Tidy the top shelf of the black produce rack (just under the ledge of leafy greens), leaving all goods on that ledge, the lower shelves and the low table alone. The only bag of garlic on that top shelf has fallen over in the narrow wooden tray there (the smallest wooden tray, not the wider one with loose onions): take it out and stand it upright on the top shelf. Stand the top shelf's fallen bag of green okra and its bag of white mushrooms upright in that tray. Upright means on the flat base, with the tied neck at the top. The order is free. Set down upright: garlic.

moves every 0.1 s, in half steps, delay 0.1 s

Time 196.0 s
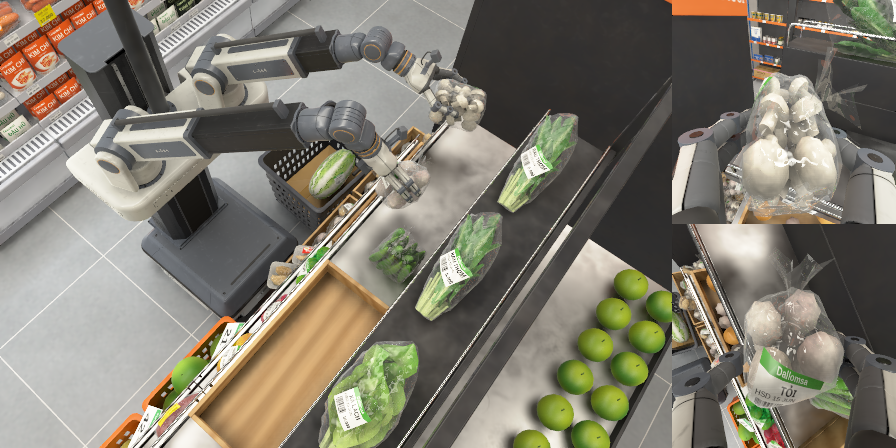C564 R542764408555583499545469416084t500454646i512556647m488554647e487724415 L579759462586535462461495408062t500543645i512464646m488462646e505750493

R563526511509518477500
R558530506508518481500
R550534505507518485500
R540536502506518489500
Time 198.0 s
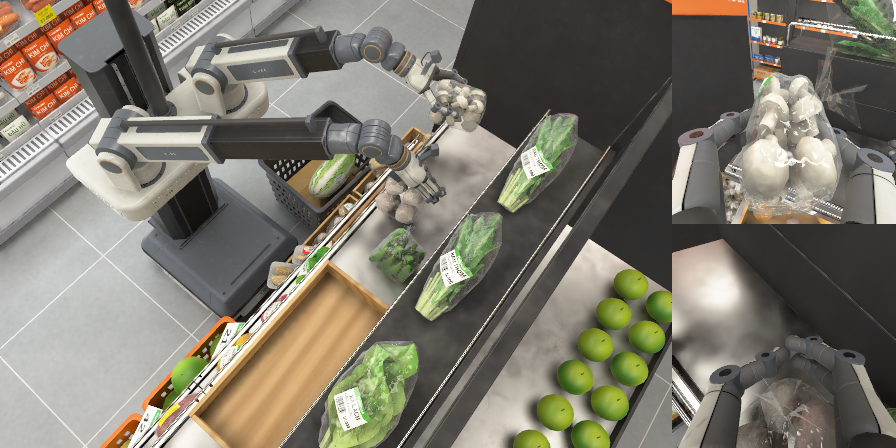C564 R566781412569572492516475404000t500498639i512509642m488515643e500744421 L579760462586535462461495408062t500543645i512464646m488462646e505750492

hold
R497502497499500496500t500504498i500499500m500496499
R500496498499500494500t500500499i500501500m500500499
R502488498500500492500t500498500i500502500m500502499
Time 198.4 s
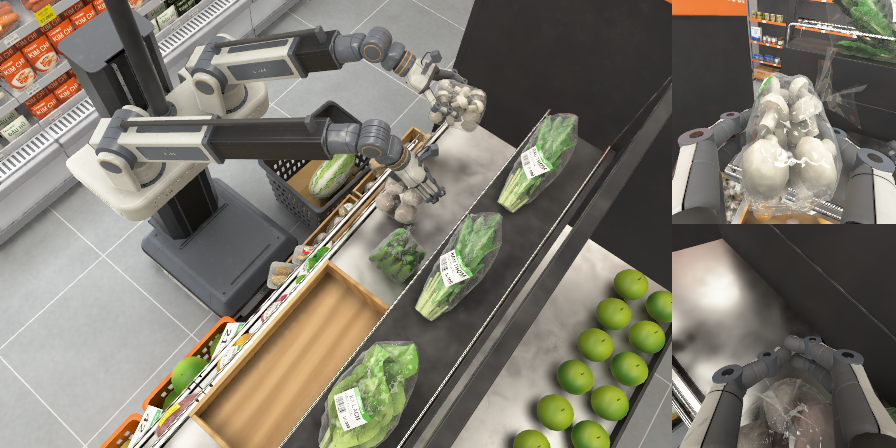C564 R566781412570571492515474405000t500499640i512508642m488514644e500745421 L579759462586535462461495408062t500543645i512464646m488462646e505750492

R506480499500498490500t500497500i500503500m500504500
R506470501499498487500t500496500i500504500m500505500
R507462504497500483500t500485502i500510502m500510501
R507456504498500481500t500471504i500521504m500519503
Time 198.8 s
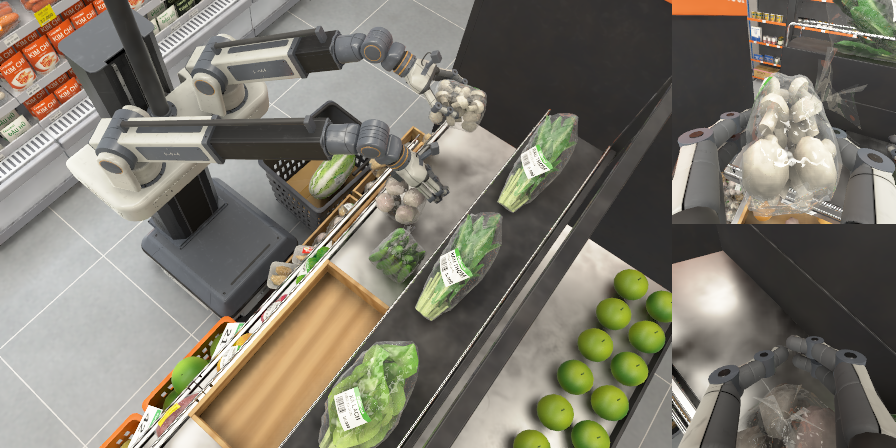C564 R568778412574567492514473405002t500495640i512511642m488517643e499744421 L579759462586535462461495408062t500543645i512464646m488462646e505750492

R509450504498500479500t500464504i500529504m500527503
R509446504498500479500t500465503i500533503m500531502
R509444508496500479500t500469501i500531501m500530500
R505448507498500481500t500471501i500527501m500530500
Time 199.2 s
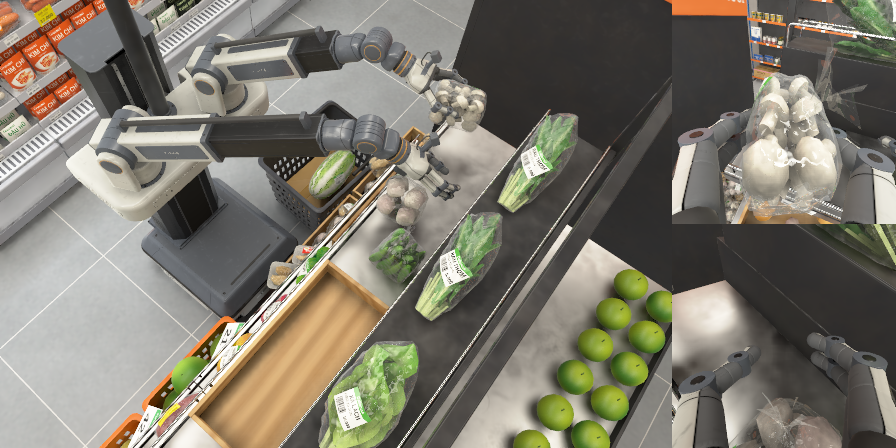C564 R570769413582557491510470405063t500460645i512538647m488543647e497742422 L579759462586535462461495408062t500543645i512464646m488462646e505750492

R501454506497500483500t500479501i500524500m500523499
R499462506499500487500t500486500i500514499m500512499
R496468507498500489500t500495500i500507499m500501500
R495476505t500496499m500497500
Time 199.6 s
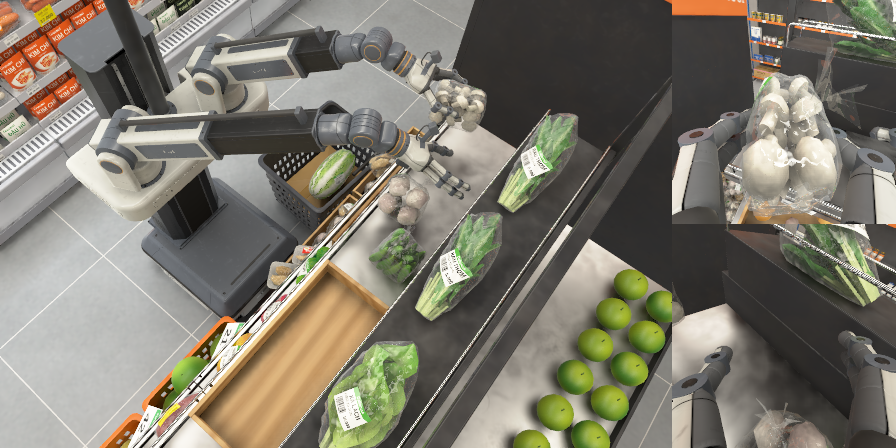C564 R572760414588547490506468405123t500431646i512569647m488574646e495739424 L579759462586535462461495408062t500543645i512464646m488462646e505750492

R493486503
hold
hold
hold
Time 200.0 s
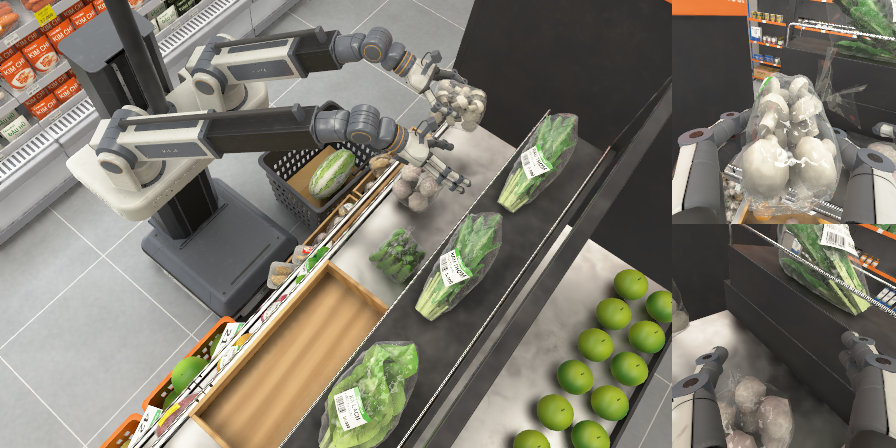C564 R572757414589545490506468406126t500427645i512571647m488571647e494738425 L579759462586535462461495408062t500543645i512464646m488462646e505750492

hold
hold
Rt500501500
hold
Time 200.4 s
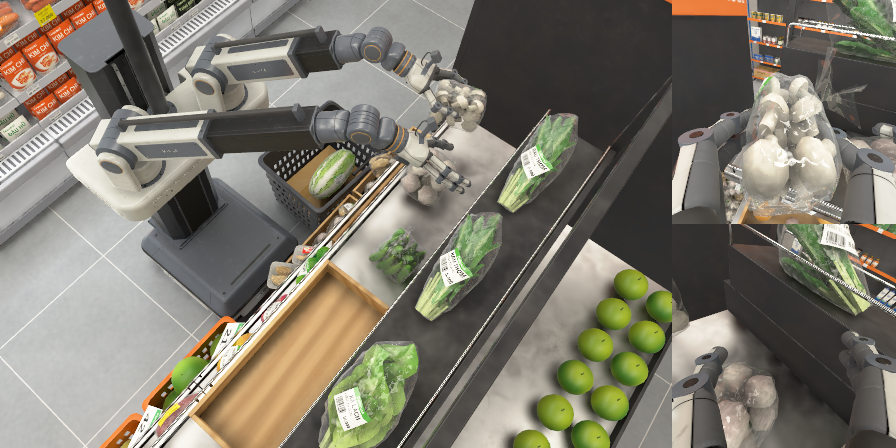C564 R572757414589545490506468406126t500427645i512571647m488571646e494738425 L579759462586535462461495408062t500543645i512464646m488462646e505750492

R487496493500500498500 L491492496500500498500
R471494484503504497500 L484484490499502496500
R449490469505506495500 L476476480497504493500
R433490457508508493500 L471468475495504493500
R418494446507510495500 L464462468495506493500
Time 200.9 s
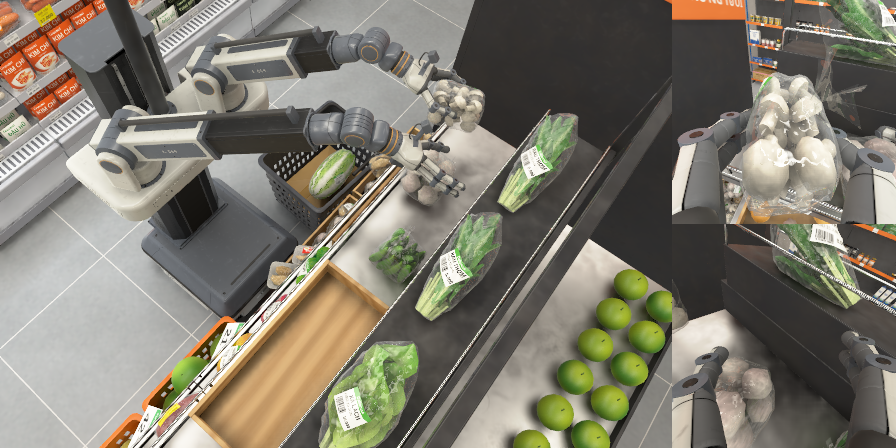C564 R567756411590543489503469405125t500428645i512571647m488571646e489739423 L577757460586532460460495409062t500543645i512464646m488462646e503749491

R404498441504512499500 L455456460494506491500
R395504437501512504500 L447452450492508490500
R389512433498512508500 L441450440492510490500
R390518431496510511500 L435452431491514492500
